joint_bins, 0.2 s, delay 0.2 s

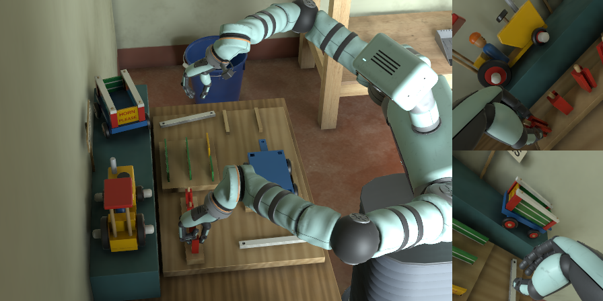R joints 119 74 -73 96 -138 104 -147, 648 -247 159, 0 0 -100, 96 -29 0, 14, tips 13 26 104, 18 53 105, 3 53 105. L joints 128 65 -100 95 98 -72 87, 674 176 73, 0 0 -100, -100 -6 0, 6, tips 13 -25 105, 13 -50 106, 6 -36 63. Torso joints 88. Base. Camera 678 1306 1339, -5 -75 -66, -100 7 0

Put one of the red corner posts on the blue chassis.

128 128 128 128 128 128 128 46 128 128 128 128 128 128 128 128 128 129 128 129 127 130 126 127 0 128 127 127 128 129 127 128 128 126 128 128 128 128
